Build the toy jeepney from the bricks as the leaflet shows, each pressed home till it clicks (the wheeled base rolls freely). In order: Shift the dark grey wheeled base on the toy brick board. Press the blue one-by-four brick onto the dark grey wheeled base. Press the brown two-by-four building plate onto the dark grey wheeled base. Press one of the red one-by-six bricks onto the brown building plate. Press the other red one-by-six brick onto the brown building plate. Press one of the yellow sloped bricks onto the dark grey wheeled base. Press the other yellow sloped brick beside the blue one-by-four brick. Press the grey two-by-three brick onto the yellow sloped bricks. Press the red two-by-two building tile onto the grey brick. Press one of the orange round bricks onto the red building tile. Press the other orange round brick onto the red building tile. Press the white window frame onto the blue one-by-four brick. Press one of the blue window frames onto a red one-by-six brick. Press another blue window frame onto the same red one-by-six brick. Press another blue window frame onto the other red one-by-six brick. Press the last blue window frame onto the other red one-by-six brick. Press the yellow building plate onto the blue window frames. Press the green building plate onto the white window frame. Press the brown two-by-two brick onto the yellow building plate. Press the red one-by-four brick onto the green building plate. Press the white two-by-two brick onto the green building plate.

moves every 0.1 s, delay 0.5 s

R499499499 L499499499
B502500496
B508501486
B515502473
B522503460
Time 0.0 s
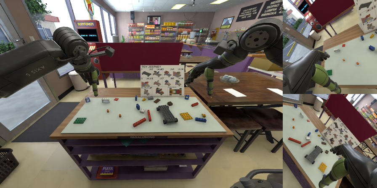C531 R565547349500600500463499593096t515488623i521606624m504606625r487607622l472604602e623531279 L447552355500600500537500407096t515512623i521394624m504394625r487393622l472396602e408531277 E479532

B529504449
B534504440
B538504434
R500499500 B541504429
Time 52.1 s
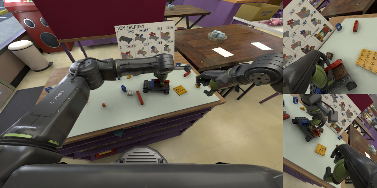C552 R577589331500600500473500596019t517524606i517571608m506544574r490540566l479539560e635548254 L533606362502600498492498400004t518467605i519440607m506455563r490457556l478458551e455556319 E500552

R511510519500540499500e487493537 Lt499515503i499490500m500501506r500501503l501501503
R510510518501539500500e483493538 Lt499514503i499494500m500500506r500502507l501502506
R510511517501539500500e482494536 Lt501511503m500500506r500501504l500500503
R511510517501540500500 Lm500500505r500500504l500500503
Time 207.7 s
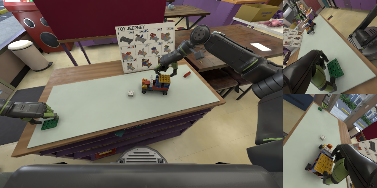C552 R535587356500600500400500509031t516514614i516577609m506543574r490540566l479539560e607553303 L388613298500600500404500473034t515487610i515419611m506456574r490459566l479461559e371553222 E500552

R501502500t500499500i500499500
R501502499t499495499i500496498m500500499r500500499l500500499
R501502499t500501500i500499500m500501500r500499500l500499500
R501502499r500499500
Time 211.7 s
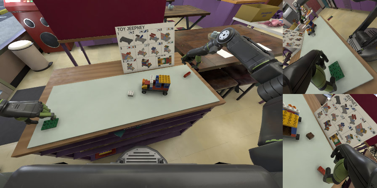C552 R582595388500600500427500568022t517521607i517572608m506544574r490541566l479539559e611554300 L388609296500600500404500473034t515487610i515419611m506456574r490459566l479461559e371552220 E500552

hold
hold
hold
hold
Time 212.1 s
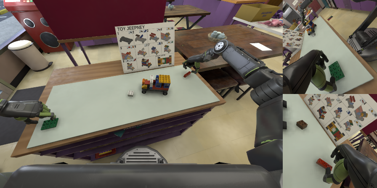C552 R586608391500600500436500577022t517521607i517572608m506544574r490541566l479539560e610559300 L388608296500600500404500473034t515487610i515419611m506456574r490459566l479461559e371552220 E500552

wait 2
Lt500501501i500499501m500500501
Lt501504506i501494507m500500509
Lt503512512i503485513m499493530
Lt500519512i504480511m499465547
Lt500519507i506483505m500445540
Li506492501m501450520
Lt499505499i505497499m501468503
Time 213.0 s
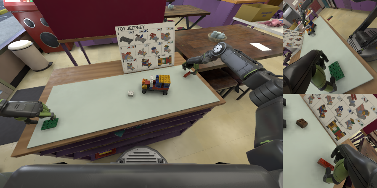C552 R586609391500600500436500577022t517521607i517572608m506544574r490541566l479539560e610561300 L388608296500600500404500473035t515487611i515419612m506456575r490459566l479461559e371552220 E500552

Lt499503499i502499500m501486499
Li501499500
Lt499491501i500510501m500508500
Lt500490501i500515501m500512500
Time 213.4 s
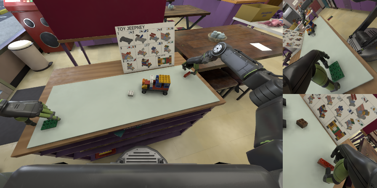C552 R586609391500600500436500577022t517521607i517572608m506544574r490541566l479539560e610561300 L388608296500600500404500473079t516506624i519397625m505427622r490459566l479461559e371552220 E500552

L501500499m500512500
L501501499t500495500i500504500m500505500
L500502499t500496500i500501500
L500502500t500491501i500504501m500503500r500500498l500500499
